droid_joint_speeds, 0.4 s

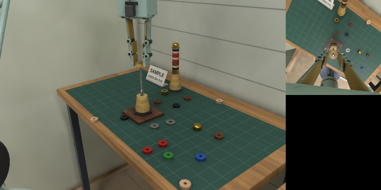R joints 65 21 106 0 53 0, 314 -615 1042, 0 0 -100, -91 -42 0, 37. Torso joints 8. Camera -501 -74 1343, 75 -50 -42, -57 -82 -4

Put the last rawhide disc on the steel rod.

[0.00, 0.16, 0.18, 0.00, -0.35, 0.00, 0.85, 0.000]
